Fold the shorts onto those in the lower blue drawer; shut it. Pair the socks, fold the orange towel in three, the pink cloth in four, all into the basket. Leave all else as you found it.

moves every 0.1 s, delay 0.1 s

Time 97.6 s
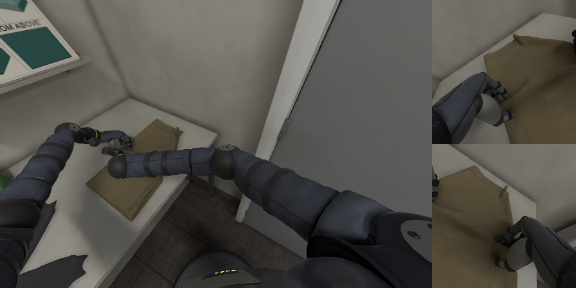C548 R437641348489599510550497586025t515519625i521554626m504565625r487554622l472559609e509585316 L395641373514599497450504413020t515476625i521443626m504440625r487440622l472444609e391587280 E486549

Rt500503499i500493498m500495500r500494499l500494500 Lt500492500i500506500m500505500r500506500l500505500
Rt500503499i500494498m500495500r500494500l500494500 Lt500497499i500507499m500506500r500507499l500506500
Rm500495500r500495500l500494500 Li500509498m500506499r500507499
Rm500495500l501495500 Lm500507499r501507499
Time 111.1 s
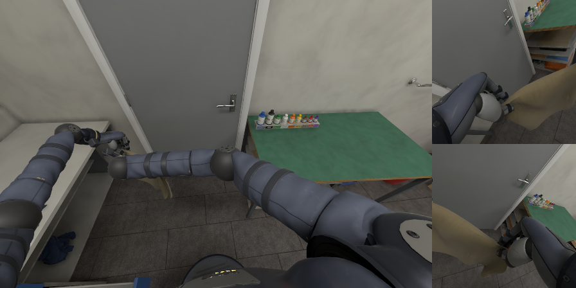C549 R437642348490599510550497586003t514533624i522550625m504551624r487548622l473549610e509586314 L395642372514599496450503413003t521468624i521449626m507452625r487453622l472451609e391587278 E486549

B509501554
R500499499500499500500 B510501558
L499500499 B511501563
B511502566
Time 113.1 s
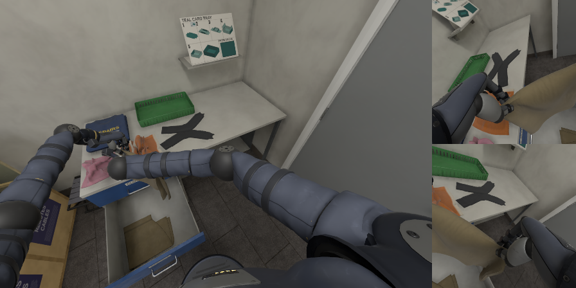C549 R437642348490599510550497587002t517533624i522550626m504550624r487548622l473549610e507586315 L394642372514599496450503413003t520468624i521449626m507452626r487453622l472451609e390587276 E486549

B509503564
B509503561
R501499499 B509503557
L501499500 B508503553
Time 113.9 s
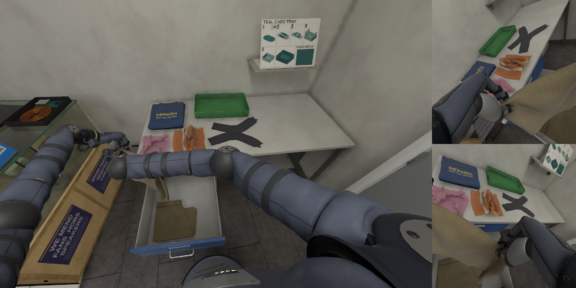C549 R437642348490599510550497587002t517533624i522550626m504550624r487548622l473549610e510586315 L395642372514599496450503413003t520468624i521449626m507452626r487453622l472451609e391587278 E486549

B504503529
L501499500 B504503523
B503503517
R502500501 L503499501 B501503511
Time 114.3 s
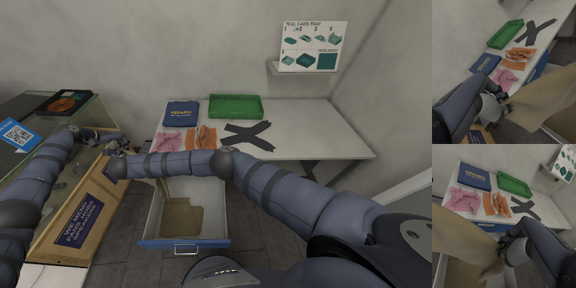C549 R437642348490599510550497587002t517533624i522550626m504550624r487548622l473549610e509586315 L395642372514599496450504413003t520468624i521449626m507451626r487453622l472451609e391587279 E486549

hold
hold
hold
R500499499
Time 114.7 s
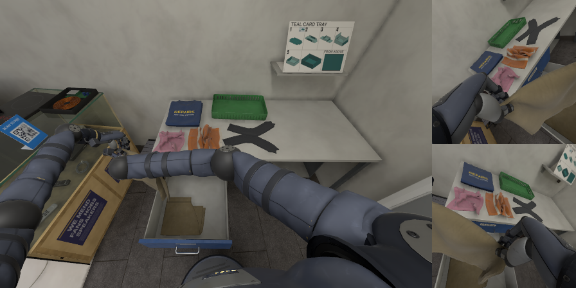C549 R437642348489599510550497587002t517533624i522550626m504550624r487547622l473549610e509586315 L395642373514599496450503414003t520468624i521449626m507451626r487453622l472451609e391587279 E486549

L499500500
hold
hold
hold
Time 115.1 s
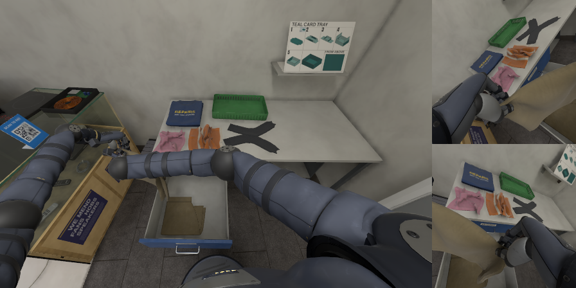C549 R438642348490599510550497587002t517533624i522550626m504550624r487547622l473549610e510586315 L395642373514599496450503413003t520468624i521449626m507451626r487453622l472451609e392587279 E486549

B500500500
hold
hold
hold
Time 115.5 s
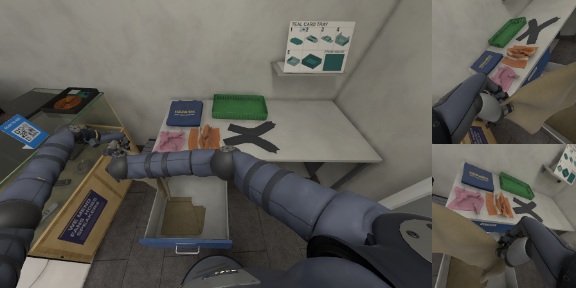C549 R437642348490599510550497587002t517533624i522550626m504550624r487547622l473549610e510586315 L395642373514599496450503413003t520468624i521449626m507451626r487453622l472451609e391587279 E486549

hold
hold
hold
hold
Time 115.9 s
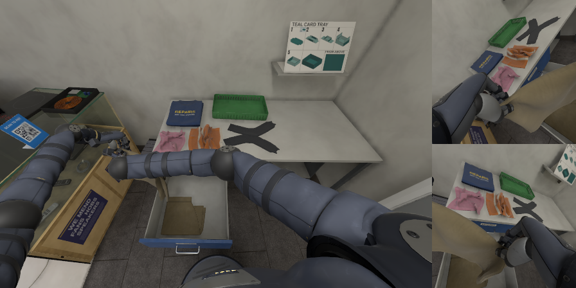C549 R437642348490599510550497587002t517533624i522550626m504550624r487547622l473549610e510586315 L395642373514599496450503413003t520468624i521449626m507451626r487453622l472451609e391587279 E486549

hold
hold
hold
hold
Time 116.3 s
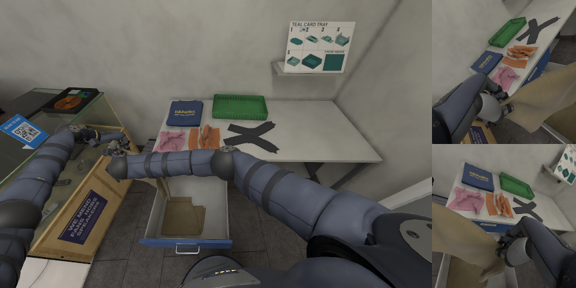C549 R437642348490599510550497587002t517533624i522550626m504550624r487547622l473549610e510586315 L395642373514599496450503413003t520468624i521449626m507451626r487453622l472451609e391587279 E486549

hold
hold
hold
hold
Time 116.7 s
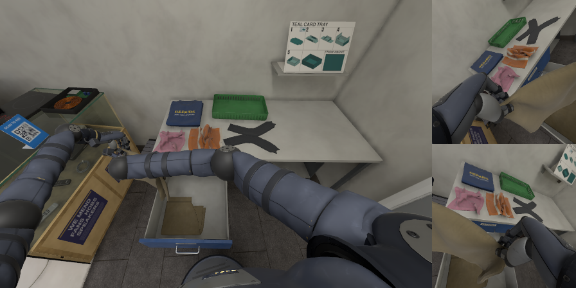C549 R437642348490599510550497587002t517533624i522550626m504550624r487547622l473549610e510586315 L395642373514599496450503413003t520468624i521449626m507451626r487453622l472451609e391587279 E486549

hold
hold
hold
hold
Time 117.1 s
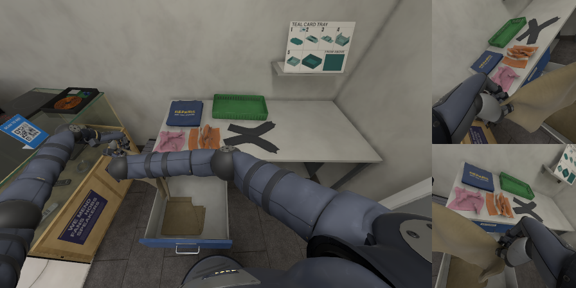C549 R437642348490599510550497587002t517533624i522550626m504550624r487547622l473549610e510586315 L395642373514599496450503413003t520468624i521449626m507451626r487453622l472451609e391587279 E486549

hold
hold
hold
hold
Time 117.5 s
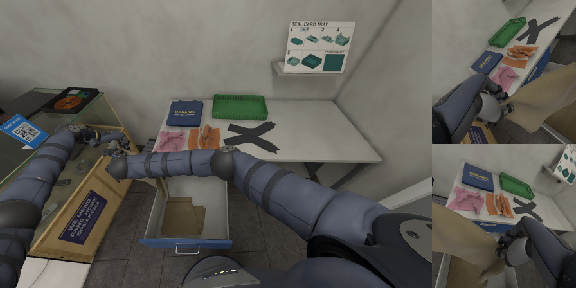C549 R437642348490599510550497587002t517533624i522550626m504550624r487547622l473549610e510586315 L395642373514599496450503413003t520468624i521449626m507451626r487453622l472451609e391587279 E486549

hold
hold
hold
hold
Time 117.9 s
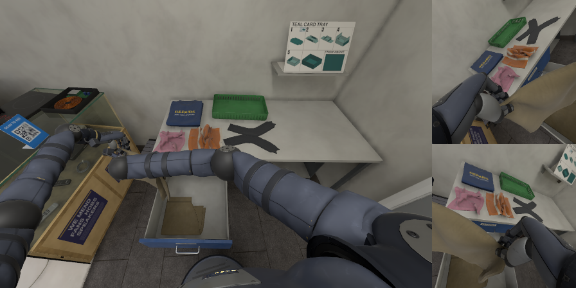C549 R437642348490599510550497587002t517533624i522550626m504550624r487547622l473549610e510586315 L395642373514599496450503413003t520468624i521449626m507451626r487453622l472451609e391587279 E486549

hold
hold
hold
hold
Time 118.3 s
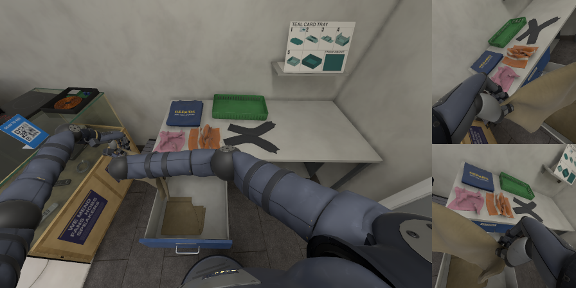C549 R437642348490599510550497587002t517533624i522550626m504550624r487547622l473549610e510586315 L395642373514599496450503413003t520468624i521449626m507451626r487453622l472451609e391587279 E486549

hold
hold
hold
hold
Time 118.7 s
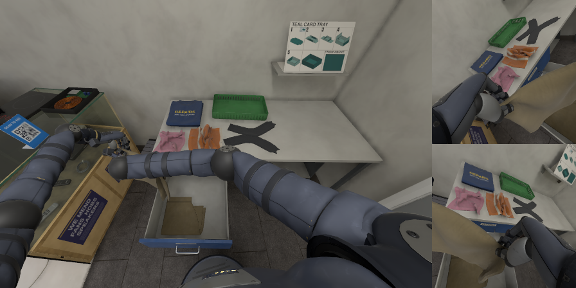C549 R437642348490599510550497587002t517533624i522550626m504550624r487547622l473549610e510586315 L395642373514599496450503413003t520468624i521449626m507451626r487453622l472451609e391587279 E486549

hold
hold
hold
R506500503500497500500 L503500500500497501500
